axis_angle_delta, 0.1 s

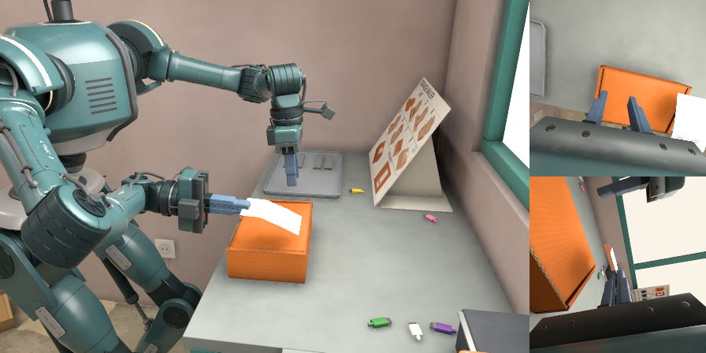R 421 -103 145, 99 8 -7, 7 1 100, 0. L 485 63 147, 9 2 -100, 8 -100 -1, 36. Base. Camera 646 -848 519, -22 90 -37, 97 23 -1

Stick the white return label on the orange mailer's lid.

right position: -0.4 4.6 -0.9; rotation: 0.34 -0.83 -0.45 0.1; gripper: 0.0
left position: 0.0 0.0 0.0
base: 0.0 0.0 0.0
